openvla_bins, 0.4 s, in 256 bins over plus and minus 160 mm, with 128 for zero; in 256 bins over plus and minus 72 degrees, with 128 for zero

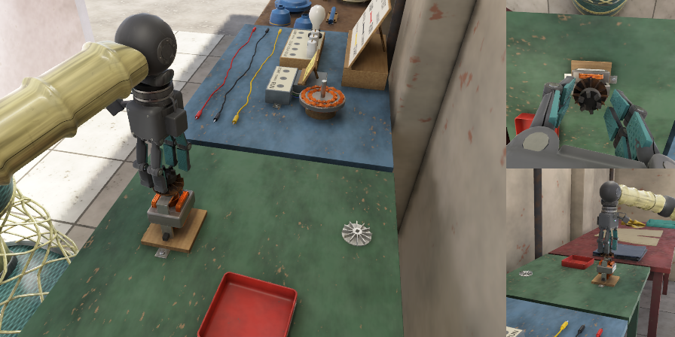R -157 3 724, -1 78 62, 46 -55 70, 58. Camera 1389, 0 -78 -63

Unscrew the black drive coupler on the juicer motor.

128 128 128 127 192 178 132
